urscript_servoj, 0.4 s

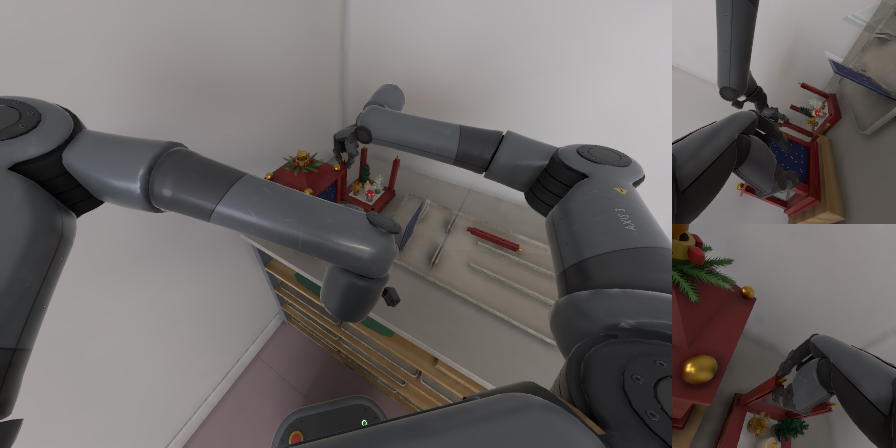R joints 76 59 -70 88 74 -51 21, 724 -156 151, 9 -3 -100, 87 48 6, 3, tips 17 34 124, 25 61 125, 6 45 63, -14 43 56. L joints 103 30 -86 123 -149 97 -98, 457 -85 146, 61 21 -76, -74 48 -46, 17, tips 17 -23 124, 25 -69 125, 6 -44 75, -13 -40 67. Torso joints 541. Base. Camera 129 -15 516, 68 -13 -72, -18 -98 0
servoj([1.3351, 1.0248, -1.2146, 1.5441, 1.2977, -0.8955, 0.3737]) # right
rq_move(248) # right
set_thumb([0.017, 0.034, 0.124]) # right
set_index([0.025, 0.061, 0.125]) # right
set_middle([0.006, 0.045, 0.063]) # right
set_ring([-0.014, 0.043, 0.056]) # right
servoj([1.7955, 0.5288, -1.4956, 2.1424, -2.6036, 1.6864, -1.7149]) # left
rq_move(211) # left
set_thumb([0.017, -0.023, 0.124]) # left
set_index([0.025, -0.069, 0.125]) # left
set_middle([0.006, -0.044, 0.075]) # left
set_ring([-0.013, -0.040, 0.067]) # left
set_torso([0.541])
set_base([0.000, 0.000, 0.0000])

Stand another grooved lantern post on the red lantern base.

servoj([1.3298, 1.0239, -1.2158, 1.5443, 1.2928, -0.8906, 0.3747]) # right
rq_move(255) # right
set_thumb([0.018, 0.038, 0.123]) # right
set_index([0.025, 0.056, 0.124]) # right
set_ring([-0.013, 0.043, 0.056]) # right
set_thumb([0.017, -0.023, 0.123]) # left
set_ring([-0.013, -0.040, 0.066]) # left
set_base([0.000, 0.000, 0.0003])
